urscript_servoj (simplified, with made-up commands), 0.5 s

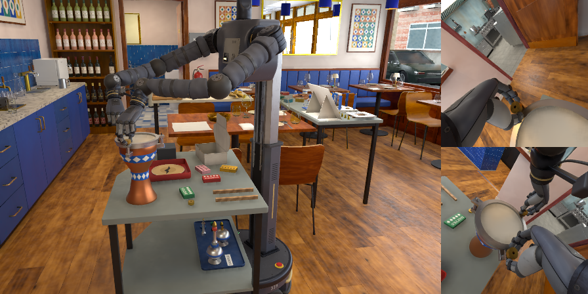R joints 63 24 -70 58 95 -61 -56, 629 -96 298, -1 0 -100, 22 98 -1, 23, tips 16 28 124, 24 67 125, 6 66 125, -10 40 66, -21 39 59. L joints 59 11 -70 68 20 -85 85, 661 80 298, 1 0 -100, -85 -53 0, 22, tips 15 -28 124, 24 -64 125, 6 -65 125, -10 -40 65, -21 -39 59. Torso joints 930. Base. Camera 1029 1344 666, -51 -81 -30, -85 53 0
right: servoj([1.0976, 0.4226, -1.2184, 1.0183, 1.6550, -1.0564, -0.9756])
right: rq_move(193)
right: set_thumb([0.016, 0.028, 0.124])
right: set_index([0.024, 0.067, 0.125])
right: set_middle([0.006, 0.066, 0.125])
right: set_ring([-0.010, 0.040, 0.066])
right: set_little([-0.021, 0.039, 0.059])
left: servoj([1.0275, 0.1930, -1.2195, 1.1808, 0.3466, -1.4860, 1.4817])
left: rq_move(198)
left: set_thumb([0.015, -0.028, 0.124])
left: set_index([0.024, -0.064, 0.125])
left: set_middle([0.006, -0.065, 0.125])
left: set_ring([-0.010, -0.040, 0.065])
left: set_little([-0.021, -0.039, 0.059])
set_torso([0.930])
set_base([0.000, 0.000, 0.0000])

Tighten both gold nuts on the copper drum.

right: servoj([0.9484, 0.5116, -1.1390, 1.4172, 0.8774, -0.9491, 0.2562])
right: rq_move(241)
right: set_thumb([0.017, 0.046, 0.118])
right: set_index([0.022, 0.056, 0.122])
right: set_middle([0.006, 0.056, 0.122])
right: set_ring([-0.010, 0.040, 0.060])
right: set_little([-0.020, 0.040, 0.055])
left: servoj([1.0586, 0.4126, -1.2910, 1.3128, 0.6711, -0.9987, 0.7611])
left: rq_move(242)
left: set_thumb([0.015, -0.044, 0.120])
left: set_index([0.023, -0.055, 0.122])
left: set_middle([0.006, -0.057, 0.123])
left: set_ring([-0.010, -0.040, 0.059])
left: set_little([-0.021, -0.039, 0.054])
set_torso([0.929])
set_base([0.000, 0.000, -0.0004])
